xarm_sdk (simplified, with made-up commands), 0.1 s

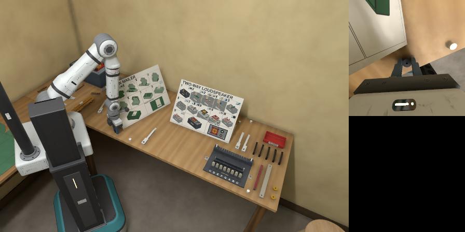R 97 -308 815, 0 0 -100, -97 -23 0, 24. Base. Camera -1058 -98 2012, 64 -35 -68, -44 -90 5
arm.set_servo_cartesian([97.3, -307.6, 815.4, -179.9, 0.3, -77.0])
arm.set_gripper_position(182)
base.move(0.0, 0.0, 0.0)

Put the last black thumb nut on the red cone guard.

arm.set_servo_cartesian([97.3, -307.6, 816.8, -179.9, 0.3, -77.0])
arm.set_gripper_position(3)
base.move(0.1, 0.0, 0.0)
